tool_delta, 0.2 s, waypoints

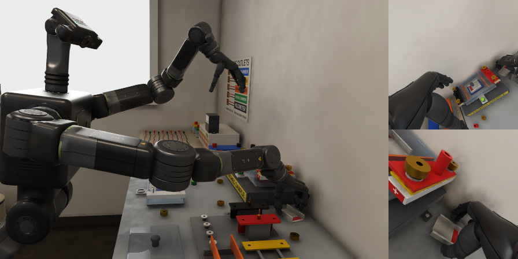R 314 414 851, 10 99 4, 92 -10 37, 61, tips 15 8 125, 23 84 125, 6 85 126, -10 40 66, -21 39 60. L 123 56 1073, 0 100 0, -99 0 -13, 96, tips 15 12 123, 21 -106 124, 4 -106 125, -13 -107 122, -28 -104 102. Base. Camera 442, 0 19 98, 100 -3 0

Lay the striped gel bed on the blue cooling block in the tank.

R499500509500500500480t500515499i500489500m500490499r500500497l500500497 L500500500500500500500 B501500500
